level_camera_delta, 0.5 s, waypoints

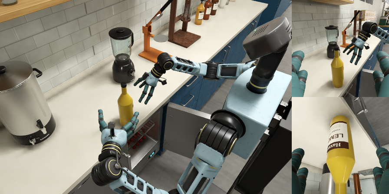R -25 753 832, -56 82 -13, 23 0 -97, 112, tips 19 -66 131, 19 66 131, -19 66 131, -19 -66 131. L -99 582 508, 5 7 100, 100 4 -5, 112, tips 19 66 131, 19 -66 131, -19 -66 131, -19 66 131. Camera 1871, 0 69 73, 100 0 0

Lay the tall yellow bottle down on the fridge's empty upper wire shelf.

R461530491500503499485t500509503i500486504m500486504r500514504 L500500500500500500500
